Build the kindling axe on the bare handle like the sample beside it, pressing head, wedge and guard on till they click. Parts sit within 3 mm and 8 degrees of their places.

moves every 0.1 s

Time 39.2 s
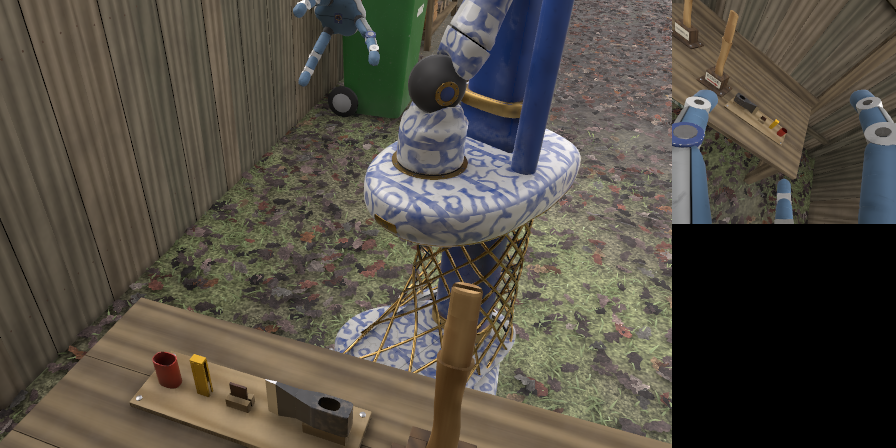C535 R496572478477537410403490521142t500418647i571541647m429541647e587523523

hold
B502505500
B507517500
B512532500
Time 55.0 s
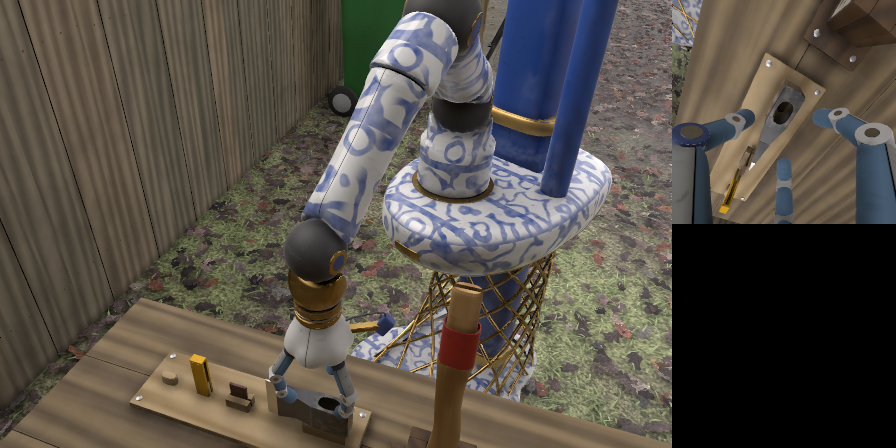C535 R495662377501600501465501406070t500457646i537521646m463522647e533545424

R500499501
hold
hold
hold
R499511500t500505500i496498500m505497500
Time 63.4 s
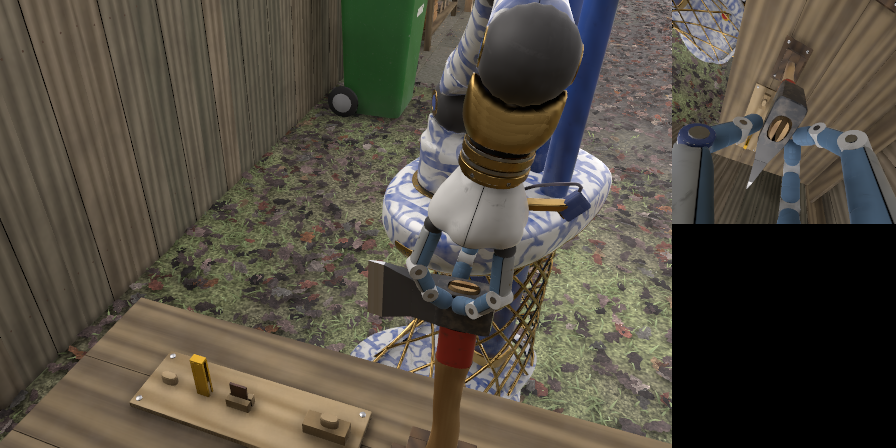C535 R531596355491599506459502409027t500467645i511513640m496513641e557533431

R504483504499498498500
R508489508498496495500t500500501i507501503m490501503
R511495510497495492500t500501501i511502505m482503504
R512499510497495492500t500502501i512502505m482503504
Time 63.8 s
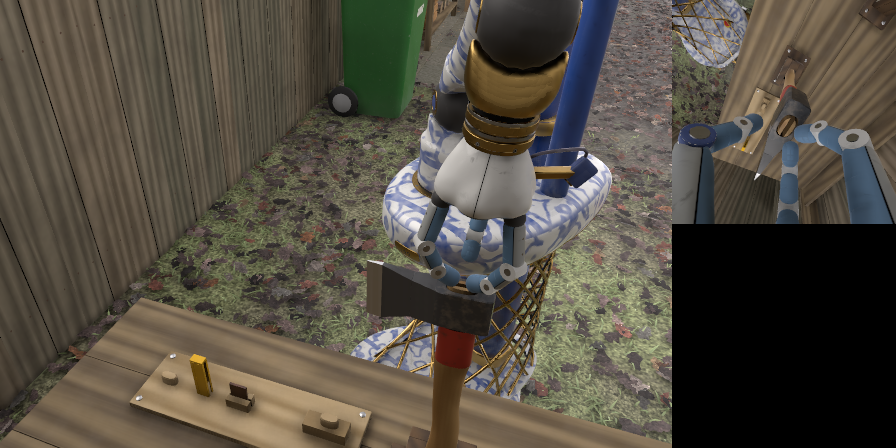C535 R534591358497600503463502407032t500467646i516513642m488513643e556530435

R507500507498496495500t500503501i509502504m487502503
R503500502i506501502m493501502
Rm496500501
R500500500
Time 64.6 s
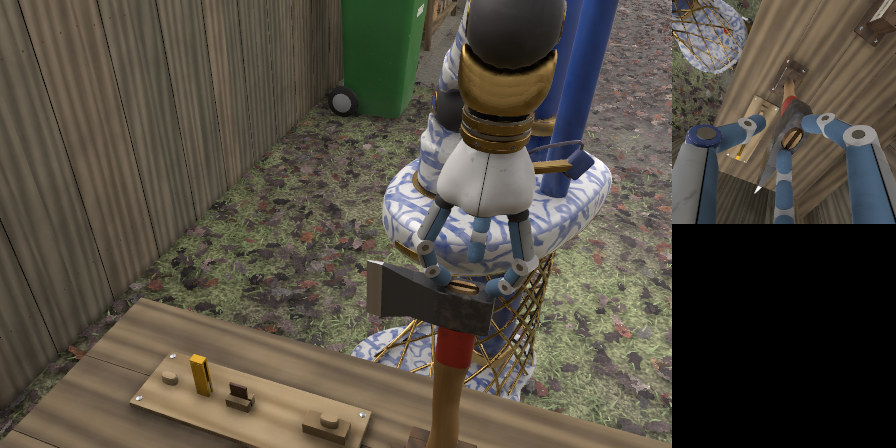C535 R536593360501600502466502406044t500470647i526515646m474515646e556528438

R498512501
R498516501500500499500i501501502
R498519501
R498519501i500502503m498501503
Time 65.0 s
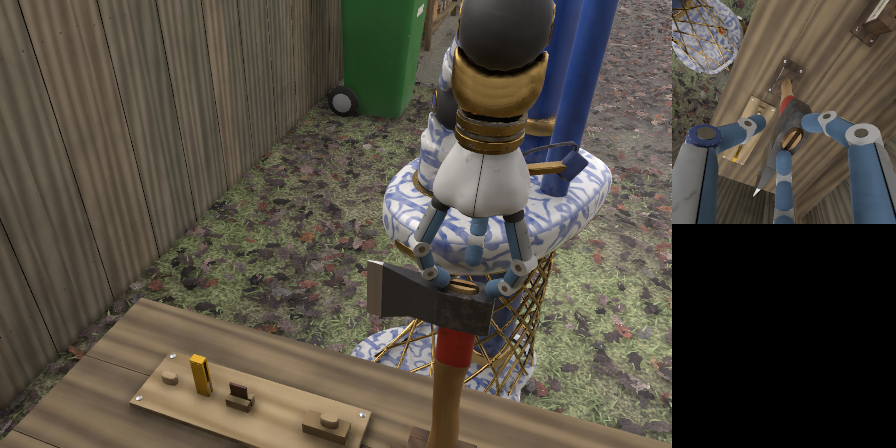C535 R536594360502600498467499406044t500470647i527514645m475514644e555526439

R499517500i499502503m497501503
R499509500i498502504m497502504
R499500500i498503504m496502504
R498494500m496502504
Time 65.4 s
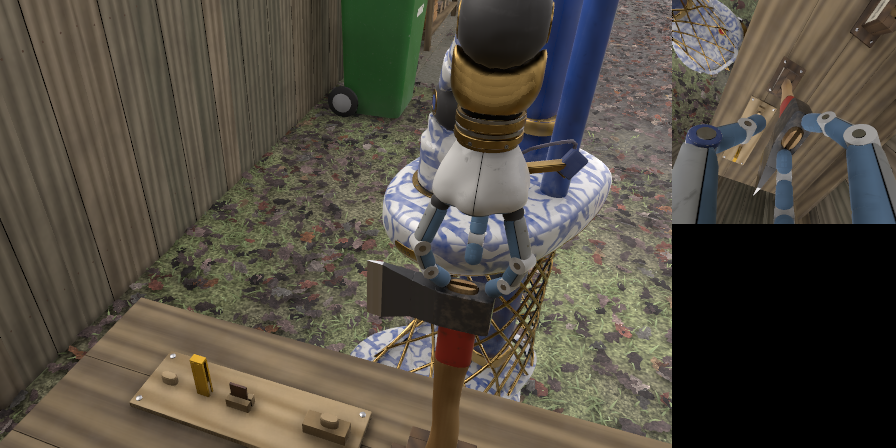C535 R536593360502600499467500406044t500470647i527514647m475515647e555527440

R498490500i499503502m496502502
R499491500i499500500m500500499
Ri500499498m502499498
Ri500498498
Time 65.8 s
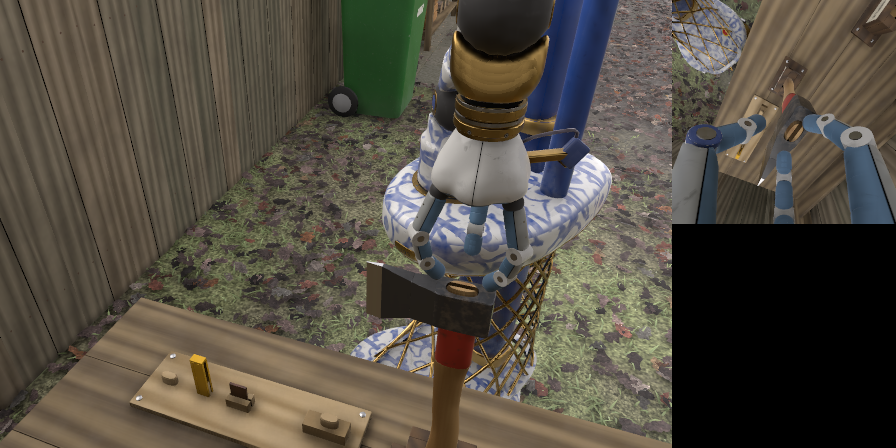C535 R535590360502600500466501406046t500470647i526517648m472516648e555527439

hold
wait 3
R501500499
hold
R500500500
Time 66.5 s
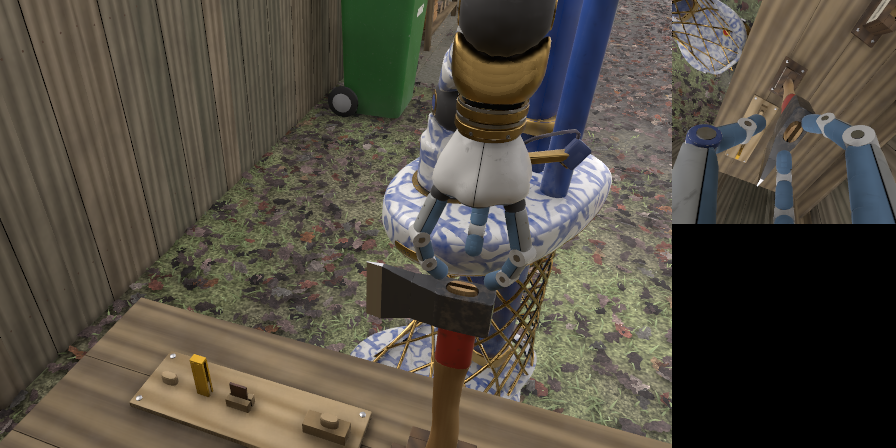C535 R535590360502600501466502406044t500470647i526515647m474515647e555527438

hold
hold
R491492503t500505500i496497500m504497500
R481486508
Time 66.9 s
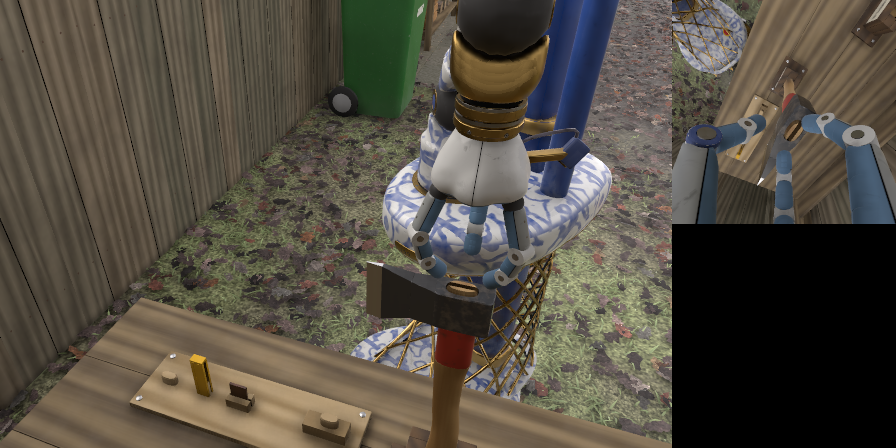C535 R534589360502600501466502406043t500471647i525515647m474515647e554527439

R467490514t500505500i496497500m504497500
R456498518t500505500i495498500m505498500
R449502519501500501500t500504500i496498500m505498500
R448502520t500510496i487493494m512493494
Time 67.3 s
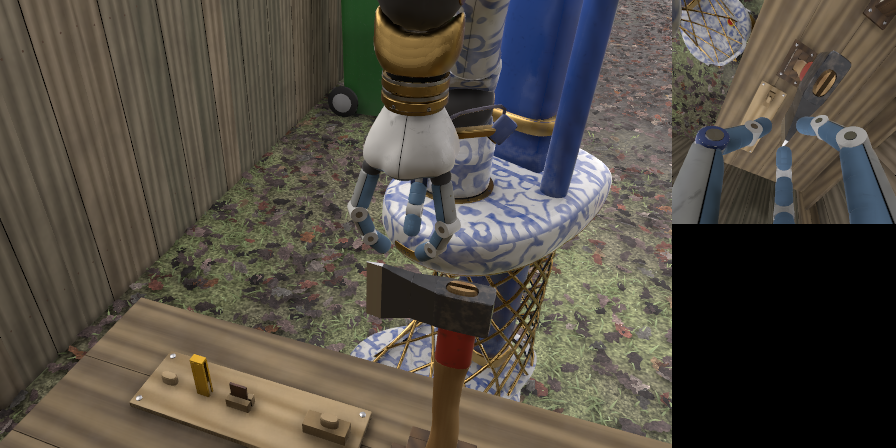C535 R519587366503600500466501406032t500477647i521512647m479512647e548526441

R449503521t500502500i498499500m502499500
R449504521t500509496i488493494m511493494
R449508520500500501500t500516492i480489488m520488488
R451514519t500497501i504502502m496502502
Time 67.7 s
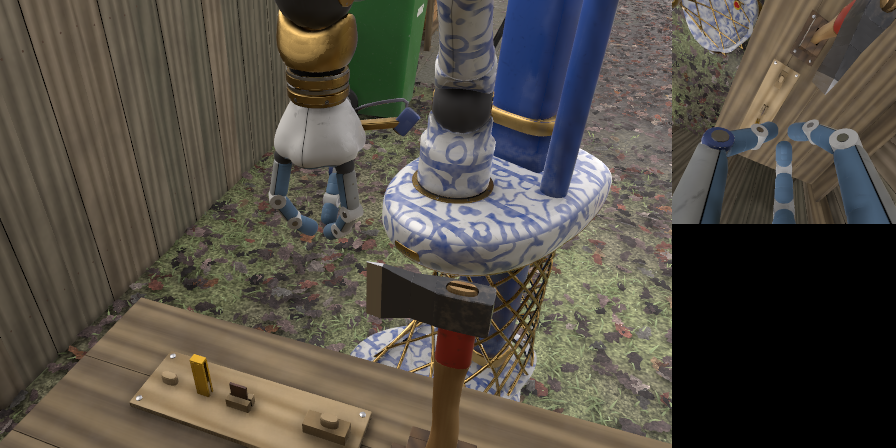C535 R497589375502600501467502406013t500484644i511507643m488507643e540527442

R454523519t500491504e485507496
R458530518
R465537514
R471544512
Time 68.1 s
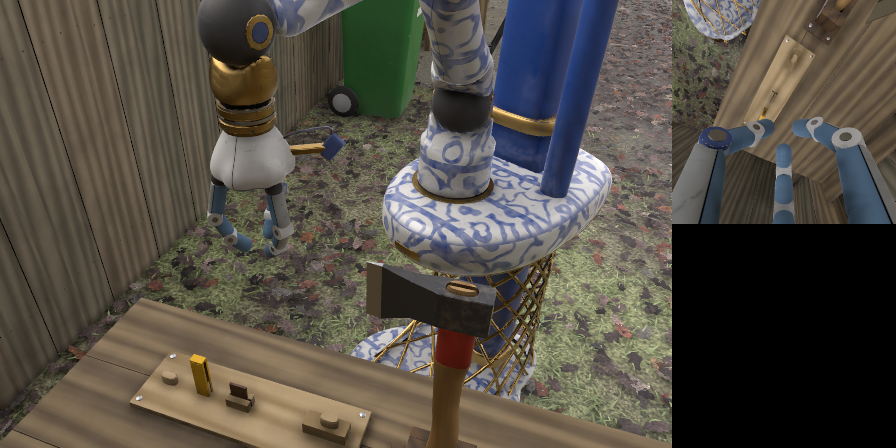C535 R478599382502600501466501406023t500480646i517509646m483510646e533530440

R479549509
R485551507500500501500
R488552506
R490554505500500501500
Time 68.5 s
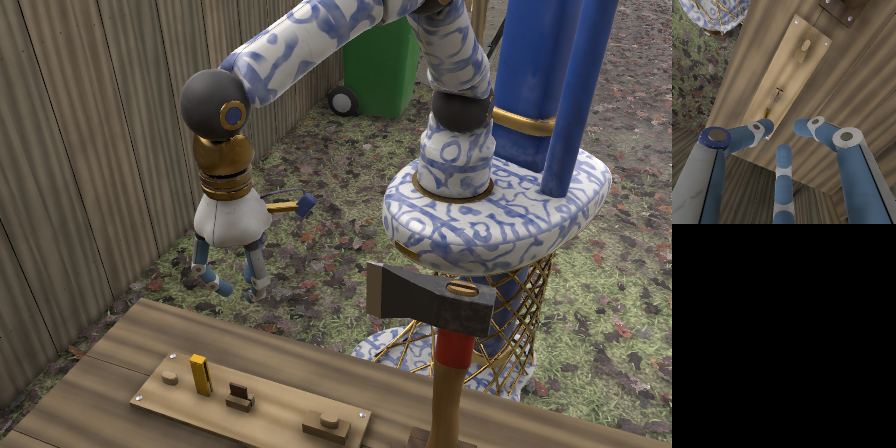C535 R469624387502600501466502406026t500479646i518510646m482510646e527536437

R490554505
R491553505
R491553505
R491553504
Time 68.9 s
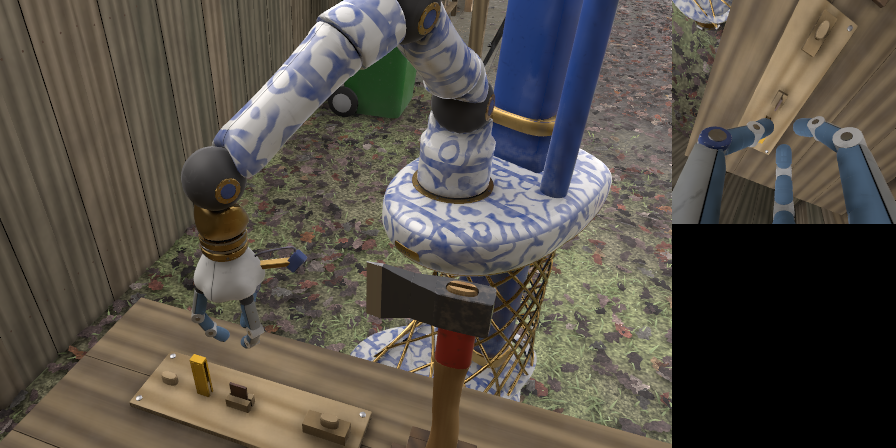C535 R466644389501600501466502406026t500479646i518510646m482510646e521544432

R491551504
R491546505e487525489
R493536504
R496525502
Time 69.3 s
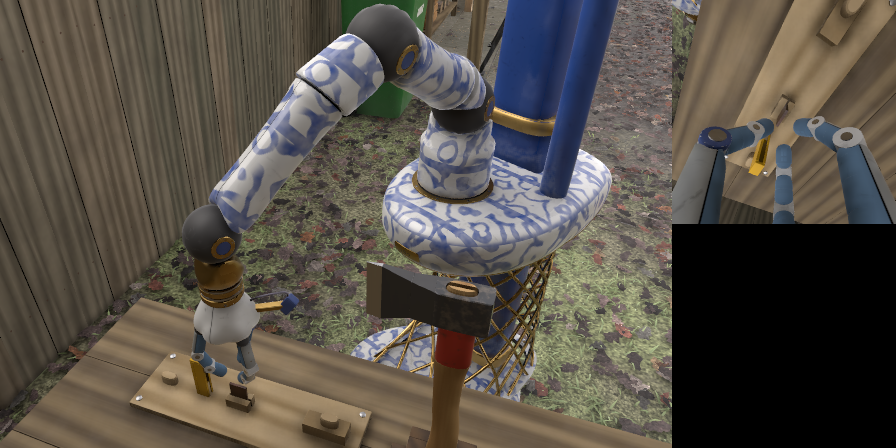C535 R462667391501600501466502406026t500479646i518510646m482510646e515554427

R498512501
hold
hold
hold
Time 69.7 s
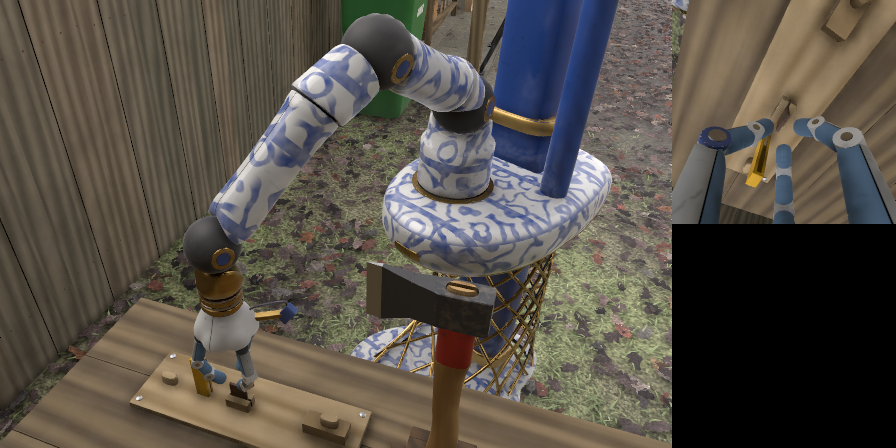C535 R461670391501600501466501406026t500479646i518510646m482510646e514556427

R500508500t500502500i499500500m501499500
R500515500t500504499i495497498m505498498
R500517500t500502500i498499500m502499500
R500514500t500502499i498499499m502499499
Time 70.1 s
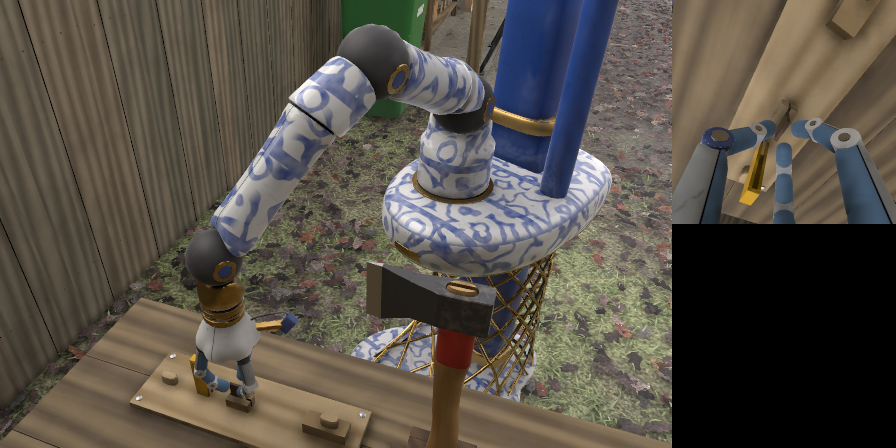C535 R461676391501600501466501406020t500482646i515509646m484509646e512559426

R501509501t500506498i493496497m507496497
R500503500t500499500i500500501m499500500
Rt500503499i495497498m505497498
Rt500498502i502501502m497501502
Rt500502501i498499501m501500502
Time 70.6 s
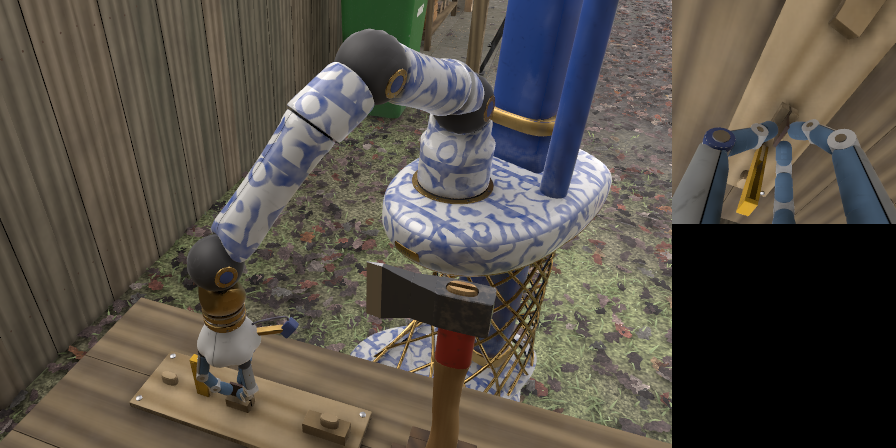C535 R461677391501600501466501406014t500484646i512507645m487507645e512561425

Rt500502501m500500502
Rt500504500i497499501m503499501
Rt500504500i496498500m504498500
Rt500504500i496498500m504498500
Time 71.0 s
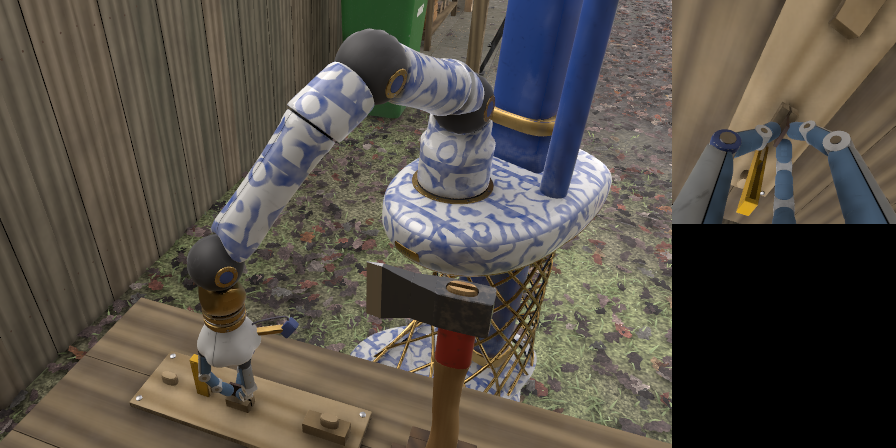C535 R461677391501600501466501406008t500488646i510506647m489507647e512560425

Rt500504500i496497500m504497500
Rt500499500i500499500m504497500
Rm505497500
Rm505496499
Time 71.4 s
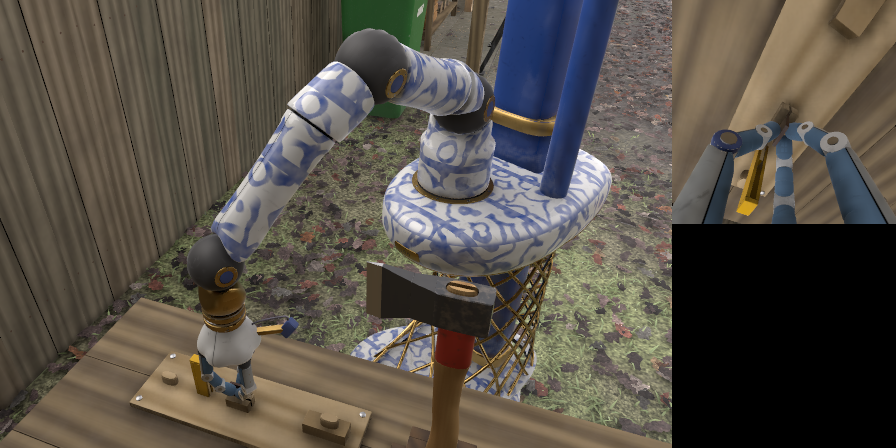C535 R461677391501600501466501406006t500487647i509505647m492505647e512560425

Rt500505498i494497497m504497497
Rt500511495i488493493m509494493
Rt500515492i483490489m514492489
Rt500514493i484490489m514491489
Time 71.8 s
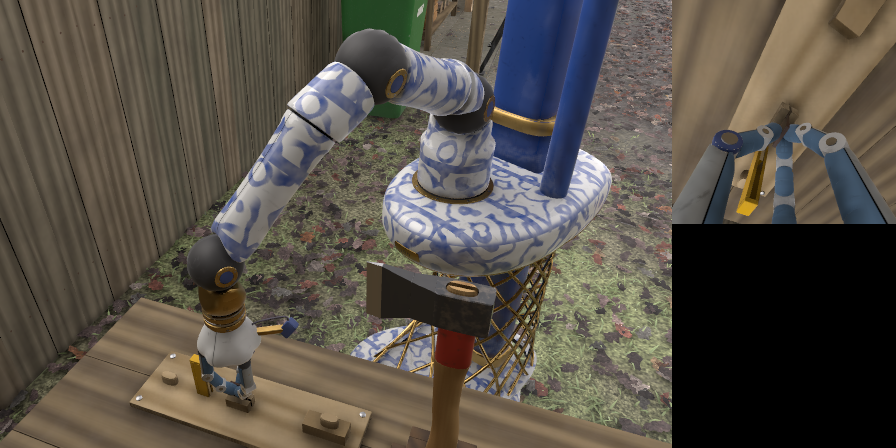C535 R461677391501600501466501406001t500489646i506504646m494504646e512560425

Rm514491490
Ri485491490
hold
hold
R500486500
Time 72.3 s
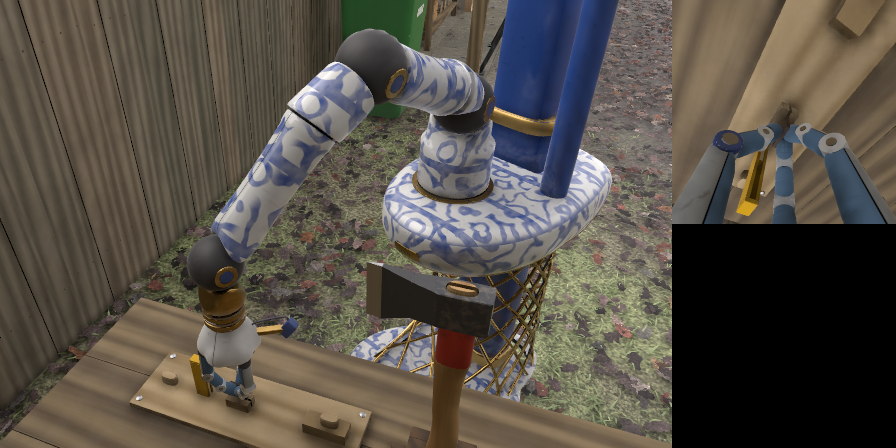C535 R462677391501600501466501406000t500489646i506504646m494504646e512560425

R500471500
R501461500
R503457499
R507452496
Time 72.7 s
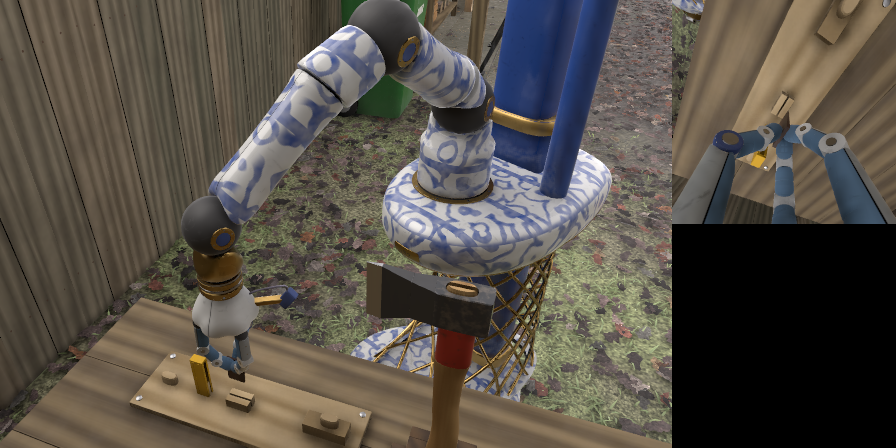C535 R462660390501600501466501406000t500489646i506504646m494504646e516551429

R511450495501500499500
R514449493
R516449492501500499500
R517448492502500499500
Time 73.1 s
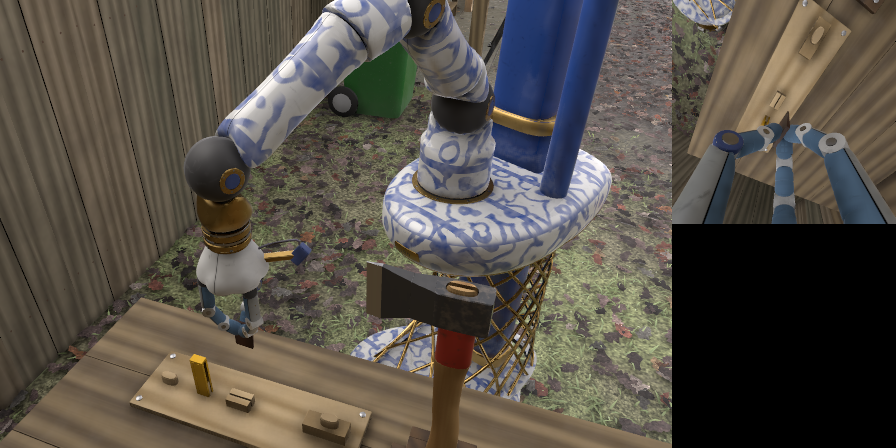C535 R468638387501600502466502406000t500489646i506504646m494504646e523541433

R517448492e518484506
R516448492501501499500e517486506
R517448492501501499500
R517449492
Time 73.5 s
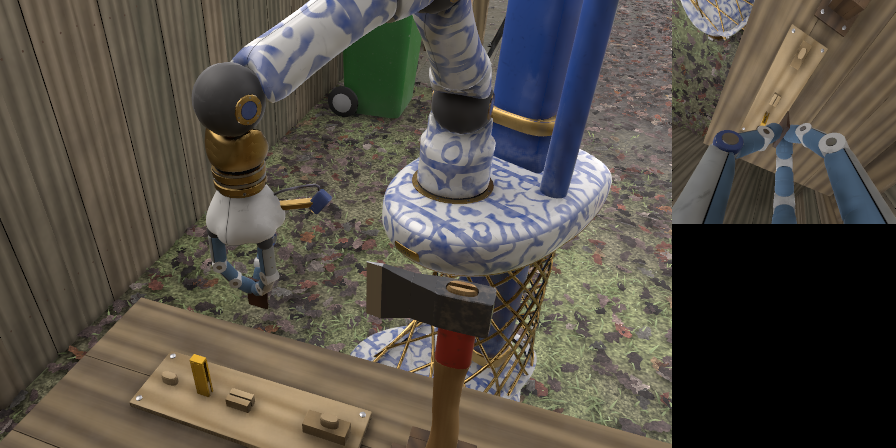C535 R476615384502600503466504406000t500489646i506504646m494504646e531534437

R517449491501500498500
R516449492
R517449492502500499500
R521451490502500499500
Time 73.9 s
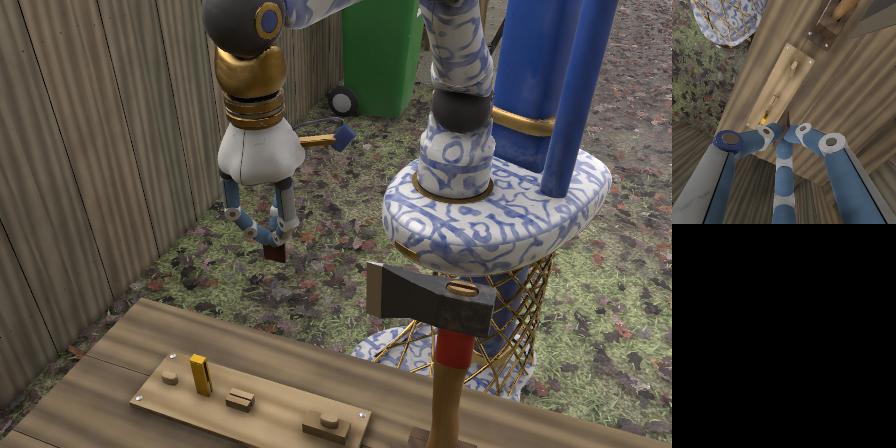C535 R482596381503600504466505406000t500489646i506504646m494504646e534531439

R526455487
R534465483
R542475479
R547487477
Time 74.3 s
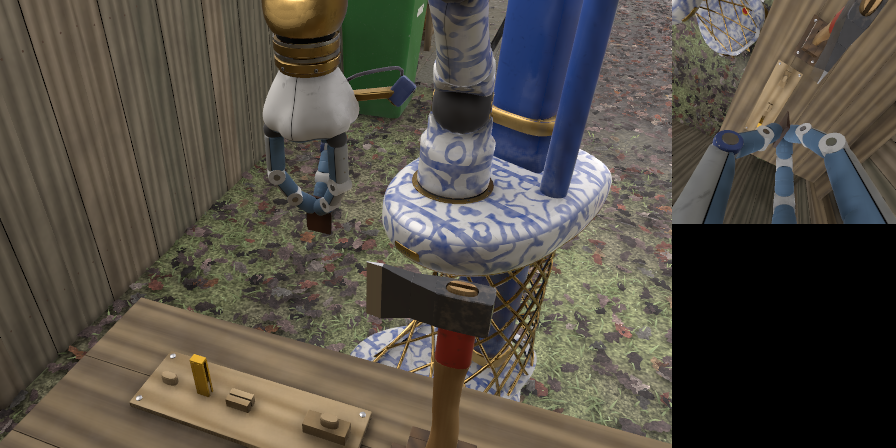C535 R498579372504600505466506406000t500489646i506504646m494504646e538531437

R549496477500500499500
R549500476
R549502476
R547503477
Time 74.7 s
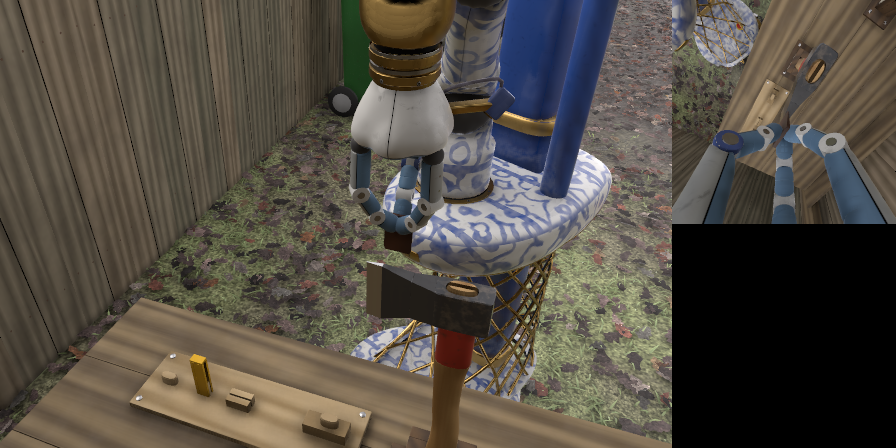C535 R519579362504600506466507406000t500489646i506504646m494504646e546532434

R543502480
R534501484
R524501489
R512501494
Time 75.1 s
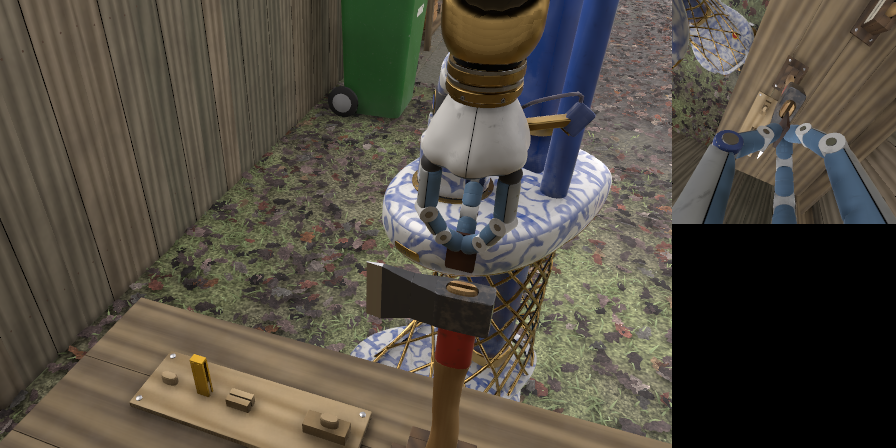C535 R533580356504600506466507406000t500489646i506504646m494504646e551535430

hold
R500500500
hold
R500500500
R500505500499499499500
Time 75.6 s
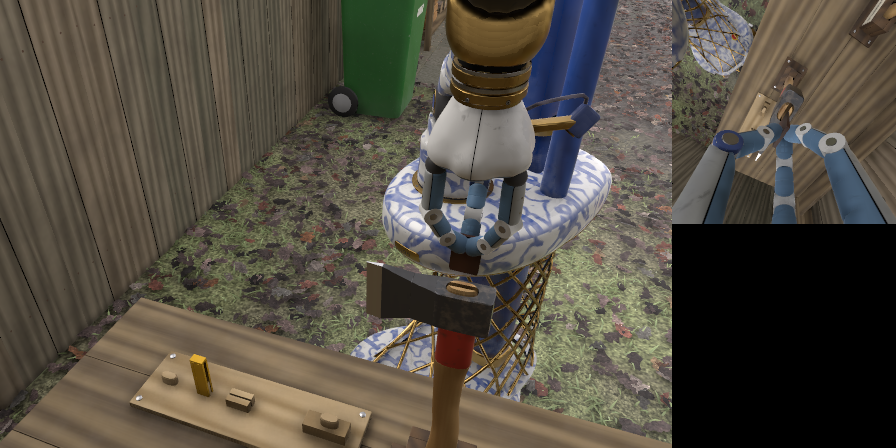C535 R533580356504600506466507406000t500489646i506504646m494504646e551535429

R500511499499498498500
R501512499
R501512499500499499500
R500512500e505498501
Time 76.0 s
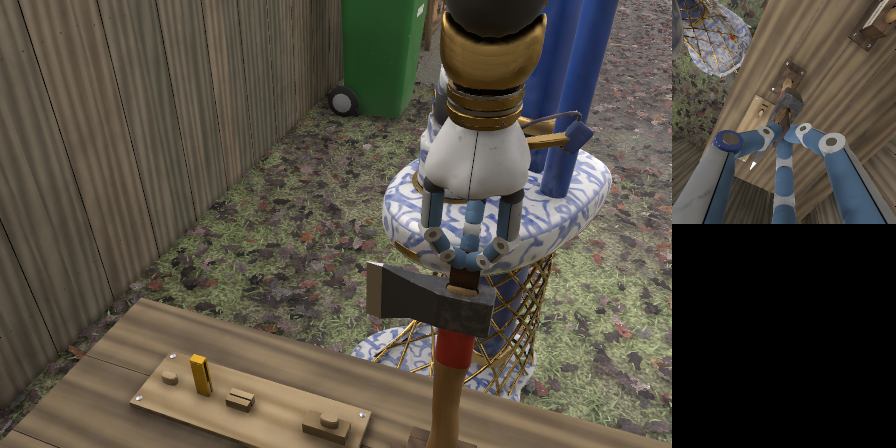C535 R533584356506600505468507406000t500489646i506504646m494504646e551534430

R500513500
R500515500
R500515500t500509496i489493493m511493493
R500510500t500503499i496497498m504498498
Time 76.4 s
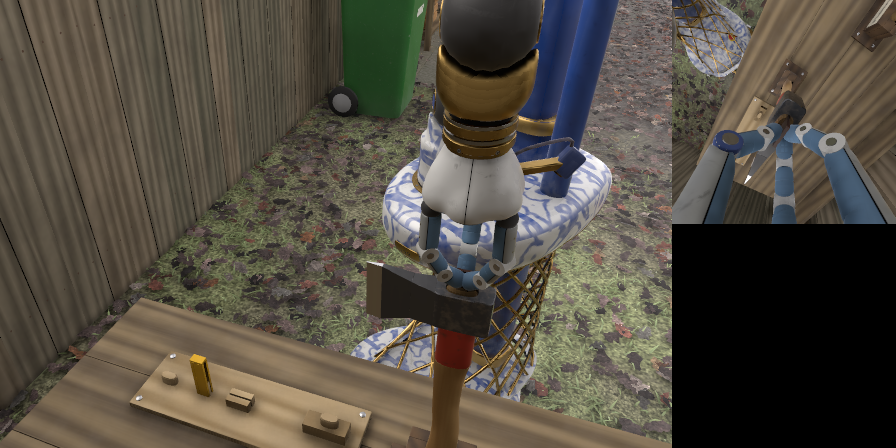C535 R533591356507600505468507405000t500489646i506504646m494504646e552533431

Rt500499500i501500500m499500500
Ri501501500m499501500
Rt500499499i502501499m498501499
Rm498501500
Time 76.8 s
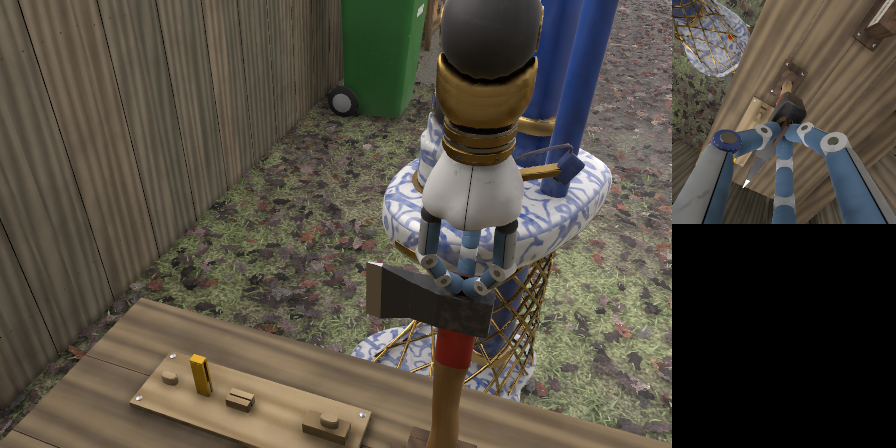C535 R533592356507600505468507405005t500487646i507505646m493505646e553533431

Rt500499500i501500500
hold
R500498501
R500493501
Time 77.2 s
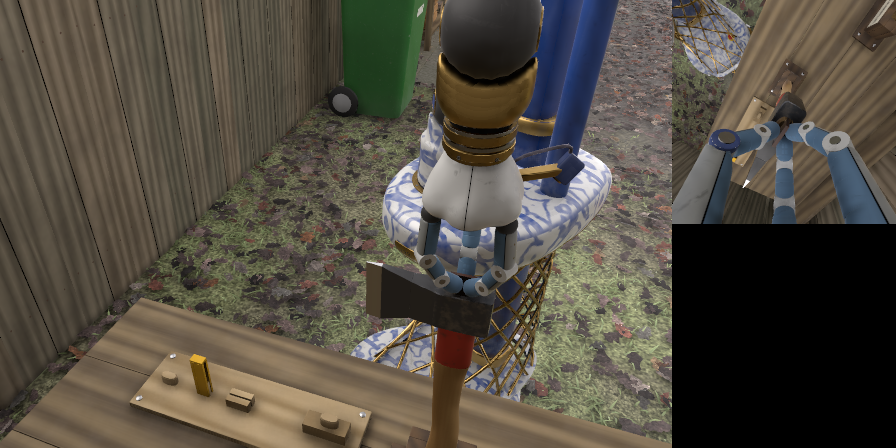C535 R533592356507600505468507405007t500486646i508506646m492505646e553533431

R500489500
R500491500
hold
hold
